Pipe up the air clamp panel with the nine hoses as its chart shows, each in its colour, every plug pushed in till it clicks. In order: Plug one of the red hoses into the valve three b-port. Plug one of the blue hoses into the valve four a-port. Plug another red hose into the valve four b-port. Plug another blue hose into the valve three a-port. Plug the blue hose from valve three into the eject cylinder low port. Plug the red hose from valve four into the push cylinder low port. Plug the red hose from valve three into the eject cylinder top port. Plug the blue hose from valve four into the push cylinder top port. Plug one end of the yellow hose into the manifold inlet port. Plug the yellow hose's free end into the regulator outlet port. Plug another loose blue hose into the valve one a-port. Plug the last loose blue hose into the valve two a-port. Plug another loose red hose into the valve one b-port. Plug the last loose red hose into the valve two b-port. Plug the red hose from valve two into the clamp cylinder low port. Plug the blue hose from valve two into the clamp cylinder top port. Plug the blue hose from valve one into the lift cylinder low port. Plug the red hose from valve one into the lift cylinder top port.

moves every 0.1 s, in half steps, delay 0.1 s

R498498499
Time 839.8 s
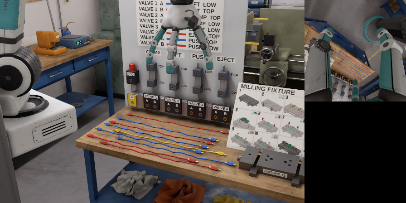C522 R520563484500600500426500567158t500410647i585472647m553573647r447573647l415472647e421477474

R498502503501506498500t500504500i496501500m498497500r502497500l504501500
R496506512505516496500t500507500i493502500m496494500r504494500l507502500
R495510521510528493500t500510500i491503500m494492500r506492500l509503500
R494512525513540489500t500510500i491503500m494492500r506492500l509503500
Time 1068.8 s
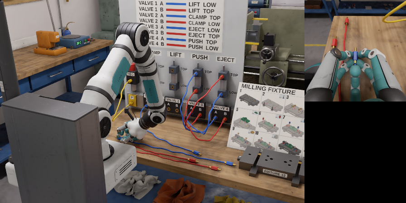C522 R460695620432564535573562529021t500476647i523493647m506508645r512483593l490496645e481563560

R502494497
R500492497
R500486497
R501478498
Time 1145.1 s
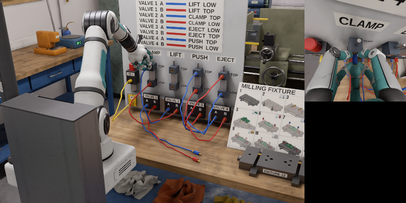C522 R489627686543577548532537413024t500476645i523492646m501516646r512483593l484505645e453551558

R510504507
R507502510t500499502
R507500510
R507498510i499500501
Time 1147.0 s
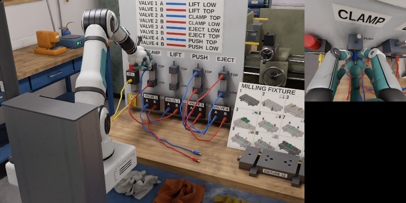C522 R488628684543576549532538413022t500476647i523492646m505510645r512483593l488499645e452549556

hold
Rm502502501l497498501
Rm500498501l503500501
Rm499496501l505500501
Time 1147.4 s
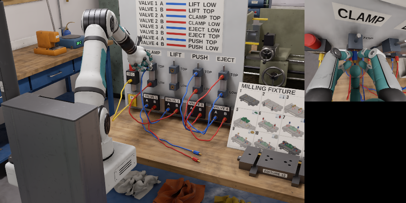C522 R488628683543576549532538413027t500476647i523492646m510516645r512483593l481496645e452549556

hold
hold
hold
R499500494
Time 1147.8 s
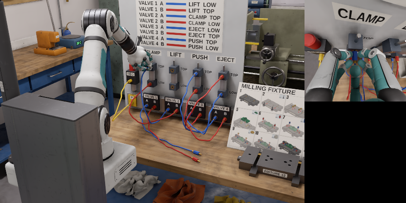C522 R488628684543576549532538413024t500476647i523492646m509512646r512483593l486496646e452549556

R499502492
R499502492
hold
hold
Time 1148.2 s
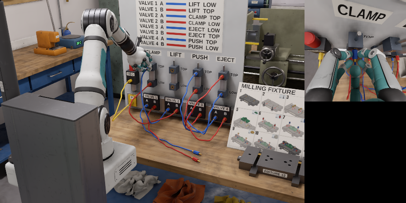C522 R488629683543576549532538413024t500476647i523492646m509512646r512483593l486496646e452549555

hold
Rt500502500i498501500m494492497l510503497
hold
Rm494491497l510503497
Rm494491496l511503496
Rm493490495l512503494
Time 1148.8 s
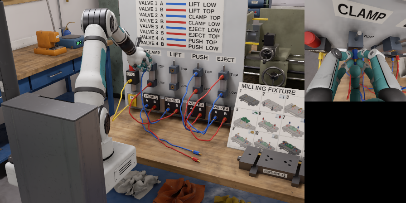C522 R488629683543576549532538413020t500477647i522493646m506509646r512483593l490497646e452549555

Rm492490494
Rm492490493
Rl512504493
Rl512505493
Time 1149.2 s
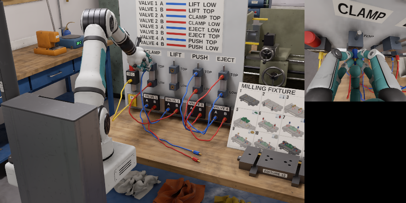C522 R488629682543576548532537413020t500477647i521493646m506507647r512483593l490496647e452549555

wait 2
R505494506
R506490512
R508488513
R509490514
R509492511
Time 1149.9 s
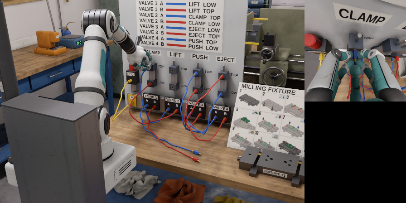C522 R488628684543576548531537413020t500477647i521493646m505509647r512483593l489499648e452550556

R509492511
hold
R507492508
hold
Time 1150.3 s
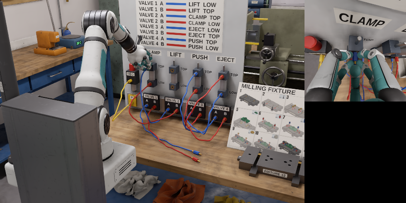C522 R488627685543577548531537413021t500477647i521493646m504511647r512483593l487501648e453551557

hold
hold
R504500498
R500504490
R498504486
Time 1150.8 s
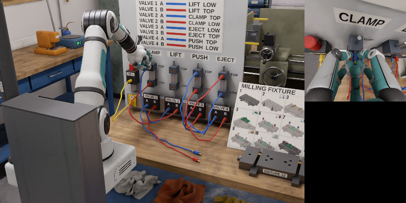C522 R488628684543576548531537413020t500477647i521493646m505509647r512483593l488499648e453550557

R498502486
R498500489
hold
hold
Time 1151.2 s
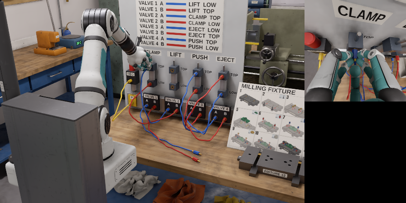C522 R488629683543576549532538413020t500477647i521493646m508505647r512483593l491494647e452549555

Rt500498500i502500500m505507501l496499500
Rl494499500
Rm504507501l492498501
Rm502503500l496499500
Rm498500500l500501500
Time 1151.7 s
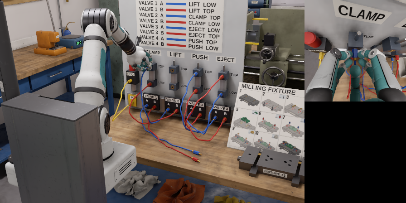C522 R488628682543576549532538413026t500476647i523493646m513511647r512483593l485493648e452549555

Rm496500499l502502499
hold
hold
Rm499500500l501501500
hold
Rl500501500
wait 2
R498490493
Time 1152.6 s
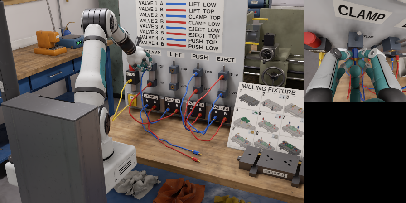C522 R488629683543576549532538413024t500476647i523493646m509512647r512483593l487496647e452549555

R493482490
R486468485
R482460474
R475462442497500500500
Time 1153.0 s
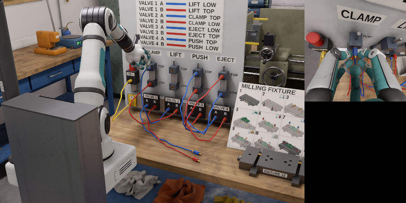C522 R486624681543576549532538413024t500475647i523493646m509512647r512483593l487496647e451547553

R470474409493500502500
R469484383495506504500
R473494374495514506500
R481504370497522508500
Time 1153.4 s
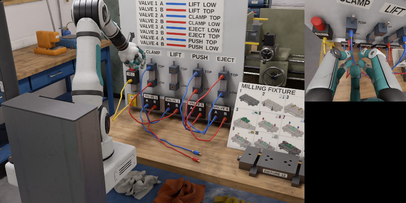C522 R479620661543578546529536411024t500475647i523493646m509512647r512483593l487496647e449538538

R491516370497528508500
R503528371497534508500
R512538375497540508500
R521550379498548506500
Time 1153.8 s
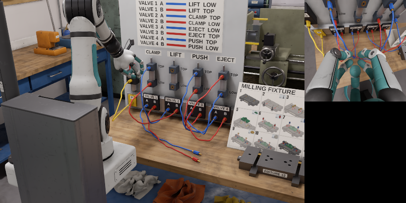C522 R478624634547581535507536407024t500475647i523493646m509512647r512483593l487496647e447532520

R531558386499552504500
R540566398499556502500
R546570407500558497500
R551576421498558493500
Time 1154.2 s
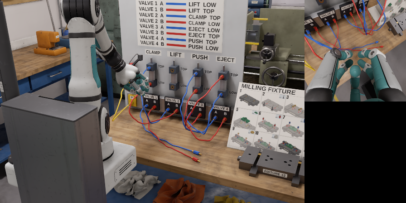C522 R485637611555582516472536411024t500475647i523493646m509512647r512483593l487496647e448530514

R554576430497558490500
R558580441498556489500
R561580450498556486500
R564582460500554483500
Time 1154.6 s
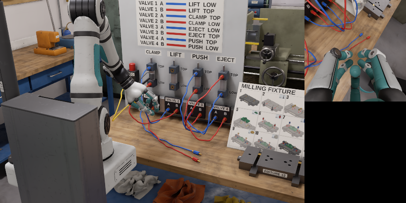C522 R497653596562578490440539430024t500475647i523493646m509512647r512483593l486496647e450533527

R567584470503552480500
R573586482507552478500
R576588494509550477500
R575582510511542478500
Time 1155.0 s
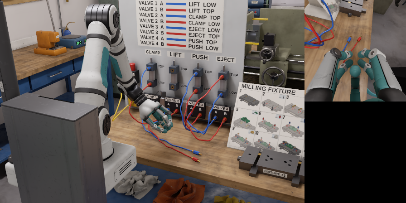C522 R512672591564569467424550458024t500475647i523493646m509512647r512483593l486496647e457545549

R569570521513532479500
R553550526509520487500
R535530523506510495500
R517512515
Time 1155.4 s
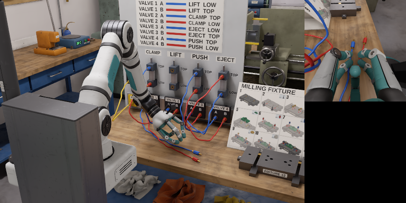C522 R525685595564564457424561478024t500475647i523493646m509512647r512483593l486496647e467561565

hold
R500498500501498498500
hold
hold
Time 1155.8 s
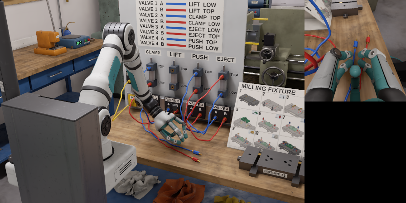C522 R526686596564564458424562479024t500475647i523493646m509512647r512483593l486496647e468563566

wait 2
R523508482500502500500
R545518469
R556522461502504501500
R552520463502504501500
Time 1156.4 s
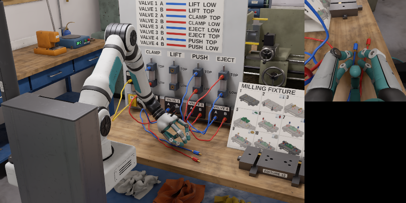C522 R531688594564564457424562480024t500475647i523493646m509512647r512483593l486496647e471564566

R537522473
R522522484
R509518494
R502512497
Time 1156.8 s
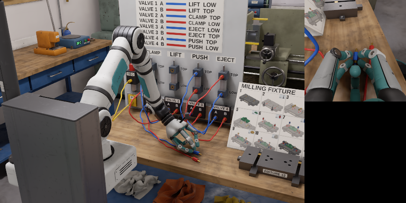C522 R539693588563564456423562482024t500475647i523493646m509512647r512483593l486496647e477567566

hold
hold
Rm498501500l498502500
Rm498502501
Rm492493497l509505496
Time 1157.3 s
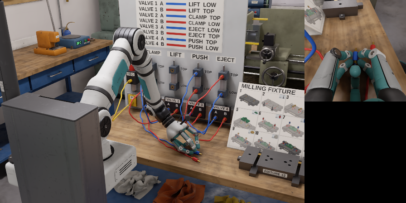C522 R539695588563564456424562482024t500475647i523493646m509511646r512483593l487495646e477568566

Rm489488490l515507490
Rm490490491l514506491
Rm492492492l511506492
Rm491494493
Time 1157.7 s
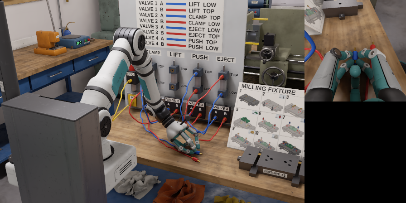C522 R539695588563564456424562482021t500475647i523493646m507507645r512483593l491496645e478568567

Rl509506493
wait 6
R500496497
R500494497
R501494498
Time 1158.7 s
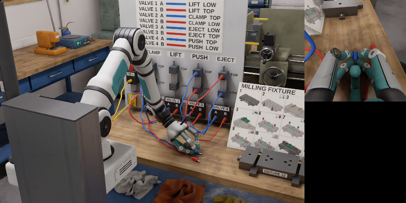C522 R539695588563564456424562482021t500475647i523493646m507508645r512483593l491496644e477568566

R501492498
R501486498
R500480497
R500472497
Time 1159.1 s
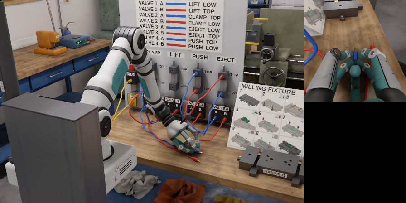C522 R539693588563564456424562482021t500475647i523493646m507508645r512483593l491496644e477567566

R501470498
R501480498
R501492498
hold
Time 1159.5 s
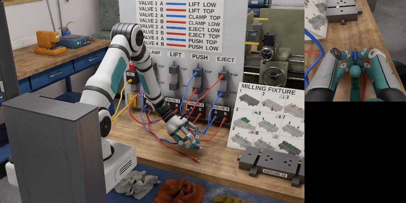C522 R539688588563564456424562482021t500475647i523493646m507508645r512483593l491496644e476563563

hold
R494478495501498498500
R485454494504496498500
R476426495506492499500
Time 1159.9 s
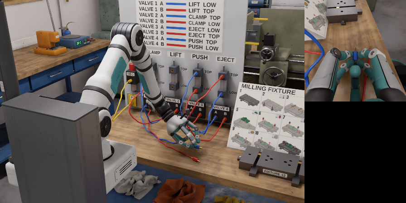C522 R539687588563564457424562481021t500475647i523493646m507508645r512483593l490496644e475562563

R471408496508488503500
R466400502508482506500
R464402508508476506500
R465406517507472508500
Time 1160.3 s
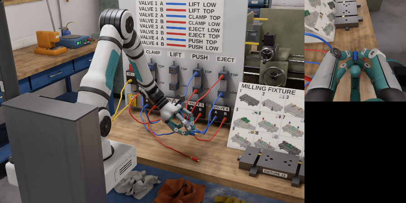C522 R532669588566567466425562478021t500475647i523493646m507508645r512483593l490496644e467547550

R468412524507468508500
R469422529506466509500
R472432532504464508500
R474440536502464507500
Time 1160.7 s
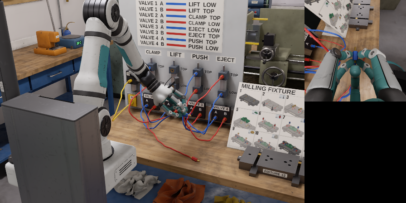C522 R525651594568572485428560464021t500475647i523493646m507508645r512483593l490496644e458536532

R476448539501464506500
R479456542499462504500
R481462543499462502500
R481466543499464502500
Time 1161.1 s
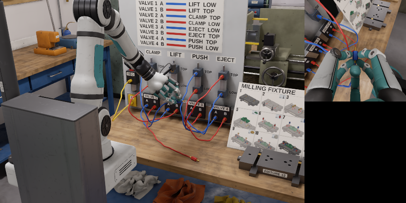C522 R520640603566575504439557445021t500475647i523493646m507508645r512483593l490496644e454532522

R481470546496464502500
R485476548494462501500
R485480551496462499500
R487486552495464496500
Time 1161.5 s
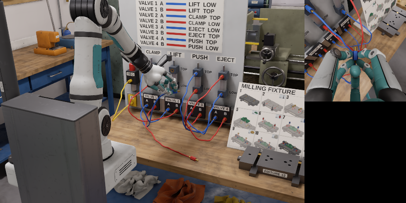C522 R515634614562576519456555429021t500475647i523493646m507508645r512483593l490496644e453532519

R489490552495464496500
R490494555492464497500
R491498556492464497500
R492504559494464495500
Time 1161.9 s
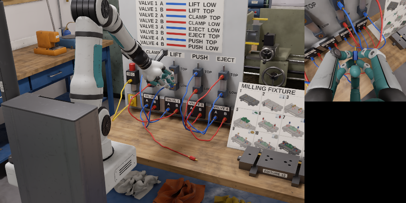C522 R512632627557576532478552417021t500475647i523493646m507508645r512483593l490496644e453532522

R495508558493464492500
R495514561493464492500
R498522563493464492500
R505532568491464491500
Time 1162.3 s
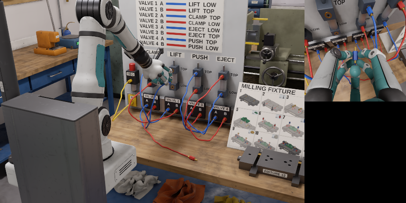C522 R510634640551575541503547412021t500475647i523493646m507508645r512483593l490496644e455535530

R508540570491466491500
R512548565492472494500
R514550555494480495500
R514542538497490498500
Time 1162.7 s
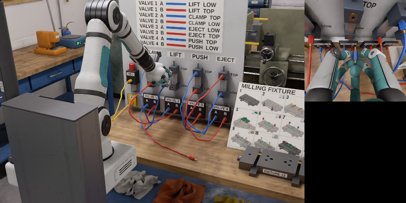C522 R511643656545576548527539412021t500475647i523493646m507508645r512483593l490496644e460541543

R511530523
R507514510
R505502504500500500500
hold
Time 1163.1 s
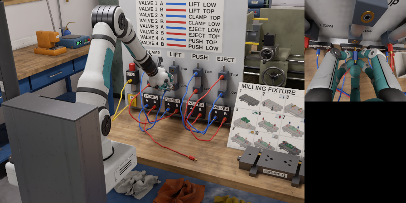C522 R514650662544576548531538413021t500475647i523493646m507508645r512483593l490496644e462546550

hold
hold
R504498505
R506496512
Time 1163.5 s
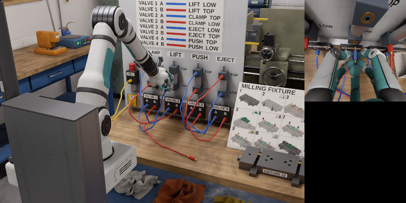C522 R514650663544576548531537413021t500475647i523493646m507508645r512483593l490496644e462547550

R508496513
R507496510
R505500506
R503504502
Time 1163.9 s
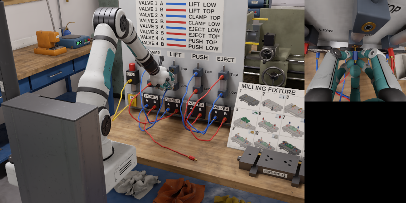C522 R515650666544576548531537413021t500475647i523493646m507508645r512483593l490496644e463548552

R504504501
R504502501
hold
R502498501
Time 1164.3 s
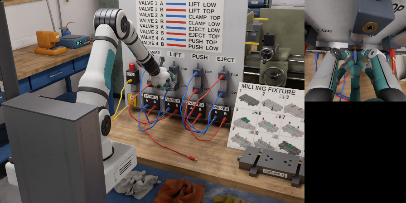C522 R516651667544576548531537413021t500475647i523493646m507508645r512483593l490497644e463549553

R503496502
R505498504
R503498502
hold
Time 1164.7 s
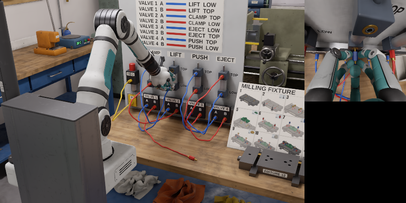C522 R516651667544576548531537413022t500475647i523493646m506509645r512483593l489498644e464550554

hold
hold
R505498506
R508496513
R509494514
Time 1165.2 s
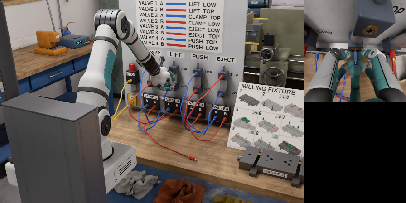C522 R516651668544576548531537412022t500475647i523493646m505510645r512483593l489499644e464550554

R508492513
R508492516l512501493
R510492517m495488493
R508494516m496487493l514499493
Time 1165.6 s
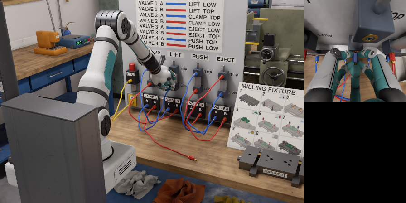C522 R517650670544577547531537412023t500475647i523493646m503513645r512483593l487502644e464551556

R509494514m496488493l513500493
hold
hold
hold
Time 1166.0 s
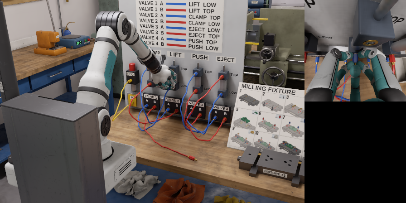C522 R517650671543577547531536412022t500478646i523493646m503513645r512483593l487502644e464552556

R504500501
R500504493
R498506489
R497504488l511503493
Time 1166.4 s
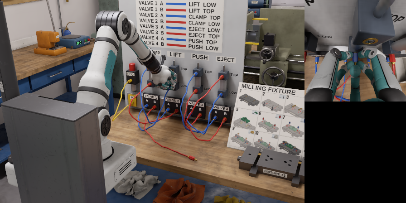C522 R517650670544576548531537412022t500476646i523493646m504512645r512483593l488500644e464551556

Rm492493494l509505494
Rl508507494
Rm491495494
hold
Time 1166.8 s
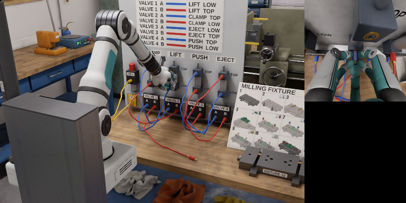C522 R517651669544576548531537413022t500476647i523493646m506509644r512483593l490498644e464551555

Rm503504500l494498500
Rm505506500l492497500
Rm505506500
Rm503504501l494498501
Rm500499502l500500502
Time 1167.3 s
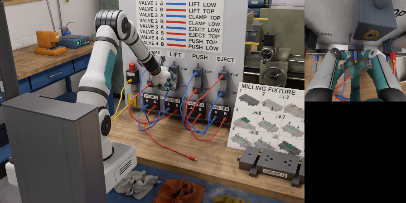C522 R517651669544576548531537413026t500476647i523493646m510514644r512483593l483495644e464550555

Rm498497501l504501501
Rm498497501l506501501
Rm498498501l504501501
hold
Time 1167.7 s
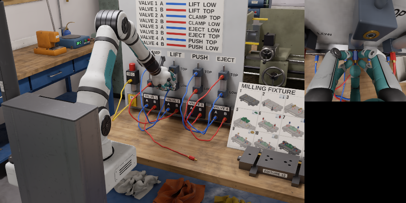C522 R517651669544576548531537413025t500476647i523493646m509512646r512483593l486496646e464551555

hold
hold
R498490493
R493482490
R486468485
